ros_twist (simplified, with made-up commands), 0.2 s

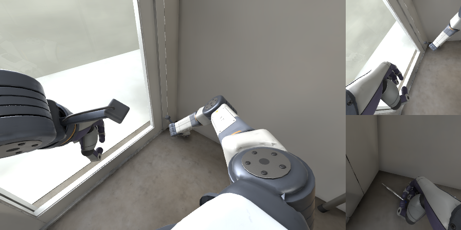R 546 -582 -4, 34 -5 -94, -15 -99 0, 0, tips 18 33 106, 19 53 108, 6 43 74, -10 40 66, -21 39 60. L 385 -89 460, 0 0 -100, -84 55 0, 10, tips 17 -30 106, 17 -65 108, 6 -44 74, -10 -40 66, -21 -39 60. Head -46 40. Camera 109 -61 746, 53 -55 -64, -72 -70 0

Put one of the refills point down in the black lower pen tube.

right_twist: {linear: {x: 0.000, y: 0.001, z: 0.000}, angular: {x: 0.00, y: 0.00, z: 0.00}}
right_gripper: {position: 0.000}
right_thumb: {thumb_x: 0.000, thumb_y: 0.022, thumb_z: -0.004}
right_index: {index_x: 0.000, index_y: -0.004, index_z: -0.010}
right_middle: {middle_x: 0.000, middle_y: 0.000, middle_z: -0.013}
right_ring: {ring_x: 0.000, ring_y: 0.000, ring_z: -0.013}
right_little: {little_x: 0.000, little_y: 0.002, little_z: -0.014}
left_twist: {linear: {x: 0.000, y: 0.000, z: 0.000}, angular: {x: 0.00, y: 0.00, z: 0.00}}
left_gripper: {position: 0.010}
left_thumb: {thumb_x: 0.000, thumb_y: 0.000, thumb_z: 0.000}
left_index: {index_x: 0.000, index_y: 0.000, index_z: 0.000}
left_middle: {middle_x: 0.000, middle_y: 0.000, middle_z: 0.000}
left_ring: {ring_x: 0.000, ring_y: 0.000, ring_z: 0.000}
left_little: {little_x: 0.000, little_y: 0.000, little_z: 0.000}
head: {pan: 0.00, tilt: 0.00}
